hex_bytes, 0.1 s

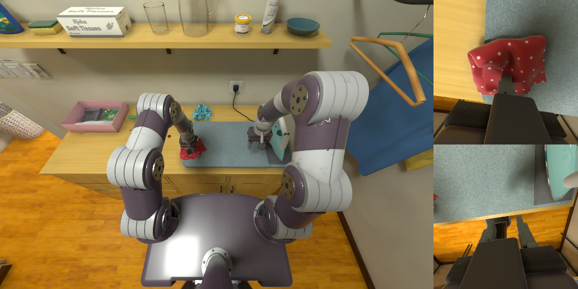R 187 603 379, 0 100 0, 100 0 3, 46. L -150 746 436, 0 100 0, 100 0 0, 0. Base. Head 0 57. Camera 1674, 0 84 54, 100 0 0

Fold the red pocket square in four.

80080080080080080082B7F37F4800800800800FFF800800800800800
